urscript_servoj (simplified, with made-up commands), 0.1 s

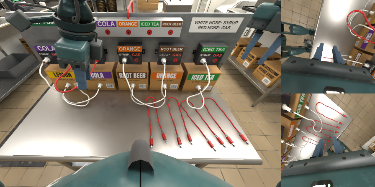R joints 142 58 -123 98 -63 100 -101, 420 -332 353, -1 -1 -100, -71 -71 1, 30. L joints 141 31 -117 114 -54 90 -17, 354 152 321, -1 23 -97, 100 7 1, 30. Torso joints 351. Base. Head 0 46. Camera 110 0 520, 70 0 -72, 0 -100 0
right: servoj([2.4843, 1.0036, -2.1476, 1.7032, -1.1002, 1.7512, -1.7557])
right: rq_move(184)
left: servoj([2.4595, 0.5412, -2.0431, 1.9928, -0.9436, 1.5776, -0.3007])
left: rq_move(184)
set_torso([0.351])
set_base([0.000, 0.000, 0.0000])
set_head([-0.0010, 0.7991])

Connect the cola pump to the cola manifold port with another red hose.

right: servoj([2.4839, 1.0047, -2.1479, 1.7024, -1.1003, 1.7509, -1.7572])
left: servoj([2.4465, 0.4709, -2.0469, 1.9745, -0.9079, 1.5593, -0.1808])
set_base([0.000, 0.000, -0.0001])
set_head([-0.0027, 0.7975])
